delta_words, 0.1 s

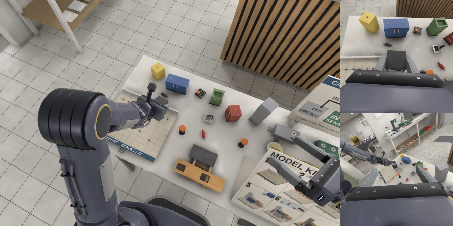R 290 505 132, -60 27 76, 80 31 52, 110. L -36 765 402, 35 74 58, 86 0 -51, 49. Base. Camera 1687, 0 91 42, 100 0 0

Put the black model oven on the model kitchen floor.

R right 0 tipaway 0 L left 19 up 1 tipaway 5 ccw 3 tipright 2 close 11 B500500500
